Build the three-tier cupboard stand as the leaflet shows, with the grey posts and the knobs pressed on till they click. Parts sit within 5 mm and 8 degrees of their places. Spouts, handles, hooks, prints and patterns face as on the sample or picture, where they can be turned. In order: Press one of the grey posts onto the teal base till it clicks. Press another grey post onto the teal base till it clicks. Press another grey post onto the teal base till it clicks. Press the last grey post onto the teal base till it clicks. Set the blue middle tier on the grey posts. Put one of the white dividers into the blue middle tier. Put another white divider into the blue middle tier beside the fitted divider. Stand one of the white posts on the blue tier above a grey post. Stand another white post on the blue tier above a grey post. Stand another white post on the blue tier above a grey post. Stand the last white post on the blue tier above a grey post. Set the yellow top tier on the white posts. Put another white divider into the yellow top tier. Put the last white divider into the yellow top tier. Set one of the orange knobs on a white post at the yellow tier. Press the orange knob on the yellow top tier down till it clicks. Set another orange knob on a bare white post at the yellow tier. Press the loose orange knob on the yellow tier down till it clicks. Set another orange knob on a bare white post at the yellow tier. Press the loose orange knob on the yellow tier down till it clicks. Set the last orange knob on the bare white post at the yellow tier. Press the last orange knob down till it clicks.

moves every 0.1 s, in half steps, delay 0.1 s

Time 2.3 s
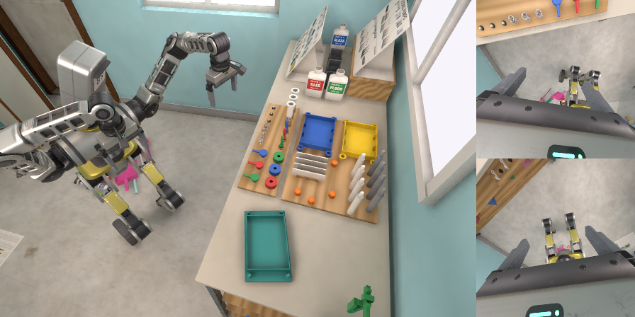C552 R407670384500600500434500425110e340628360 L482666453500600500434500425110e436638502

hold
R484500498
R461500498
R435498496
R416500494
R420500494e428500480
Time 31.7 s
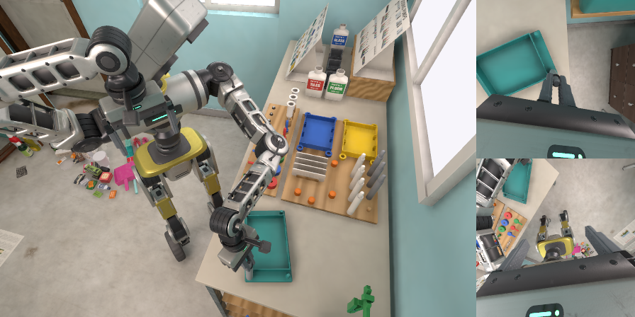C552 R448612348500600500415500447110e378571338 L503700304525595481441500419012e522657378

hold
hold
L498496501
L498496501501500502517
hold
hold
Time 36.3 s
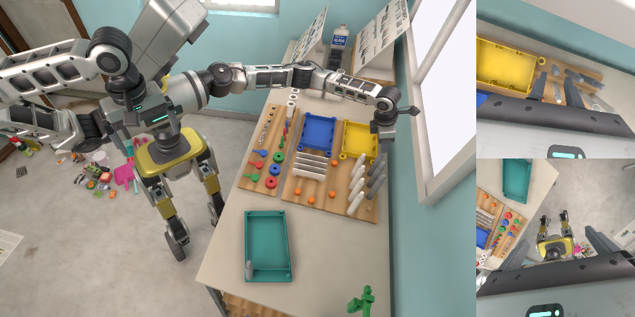C552 R448612348500600500415500447110e378571338 L626689404528596494479500402034e553642451

hold
hold
L503516497
L507530496500502500500
L509542495
L509542497
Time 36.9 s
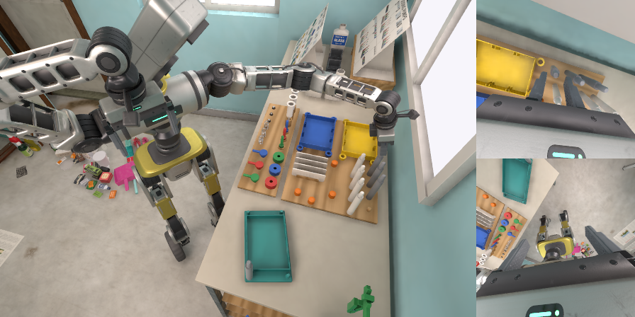C552 R448612348500600500415500447110e378571338 L627694403529596493478500402034e554644449

L506538498
L506526498
L504514501
hold
hold
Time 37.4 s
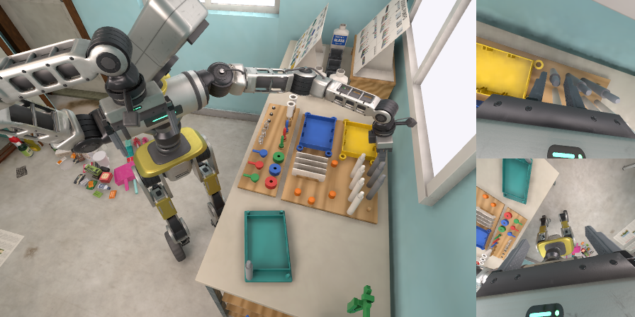C552 R448612348500600500415500447110e378571338 L629700403529596493478500403034e554646447

L500500500500500500466
hold
hold
hold
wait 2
L500472500e501484504
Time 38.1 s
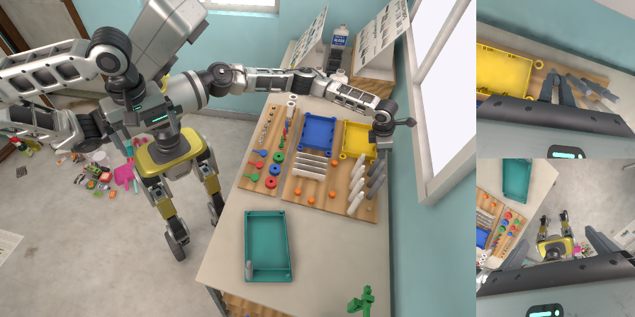C552 R448612348500600500415500447110e378571338 L629700403529596493478500403012e554646447

L500442500
L498412501
L497398499
L500394500
L497400499
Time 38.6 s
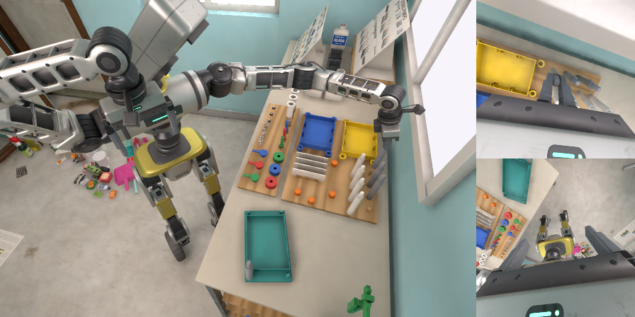C552 R448612348500600500415500448110e378571338 L628683403529596493478500402012e554641448

L485412494
L469426490500498500500
L449448482
L430468475500496500500
L412486471500494500500
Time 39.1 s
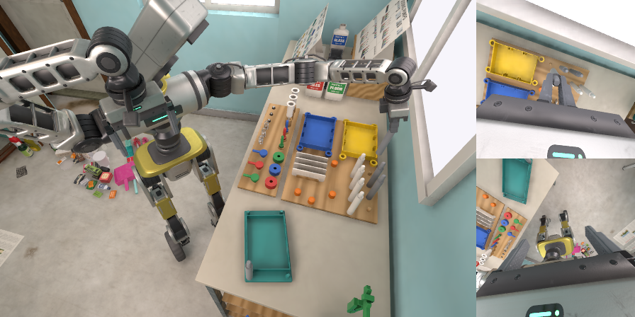C552 R448612348500600500415500447110e378571338 L620661400529595494479500402012e554636449

L402498468500494500500e494496538
L402506468501494502500e493498528
L407512469
L406520467499496503500
L402526466499494503500
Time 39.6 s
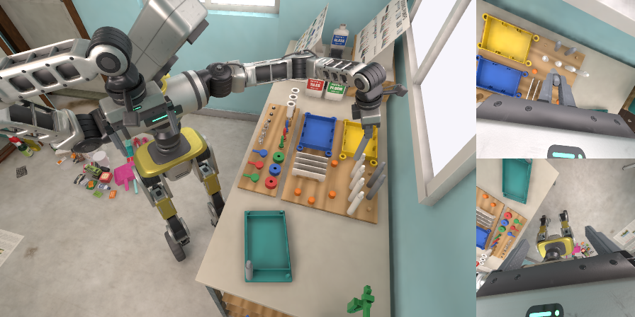C552 R448612348500600500415500447110e378571338 L598661392530595496483501401012e553636455

L400528467501494502500
L397526466500494500500
L399526465500494500500
L400528467501494502500
L400528467e507510459
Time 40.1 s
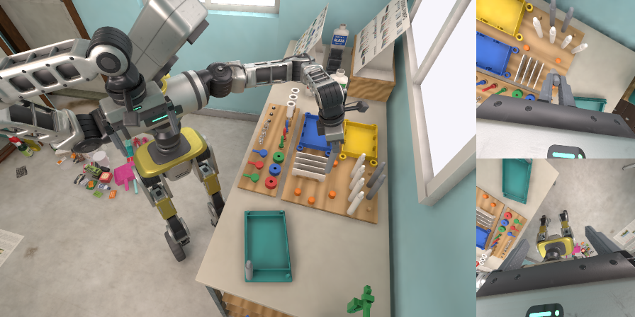C552 R448612348500600500415500448110e378571338 L571667384531595497489500401012e553638454

L399526465499496503500e507510453
L399524465498494501500e507502447
L399526465500494500500e508492436
L400524467501494502500e506484432
L400524467501494502500e500478422
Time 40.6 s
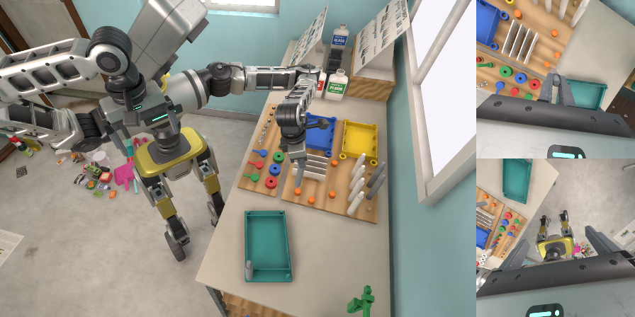C552 R448612348500600500415500448110e378572338 L542675374530595499494500400012e555639436

L400524467498494501500e497468417
Re500502500 L400526467498494501500e488464409
L402526466501494502500e479460403
L404524467501494502500e471456402
L417532474e468484414
